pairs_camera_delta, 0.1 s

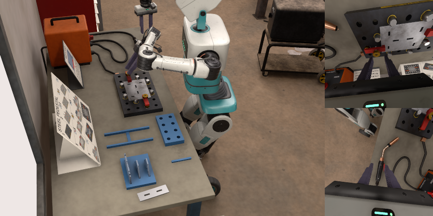R -100 -481 2241, -1 75 66, -92 25 -30, 43. L -193 -218 2064, -56 71 43, 28 65 -71, 42. Base. Camera 1308, 2 -75 -66

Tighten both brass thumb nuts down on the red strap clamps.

R: position x=+0 y=+0 z=+0 | L: position x=+7 y=+1 z=-15 rotation rx=+1.5 ry=-10.5 rz=-11.5 | base forward=+0 left=+0 turn_left=+0.0
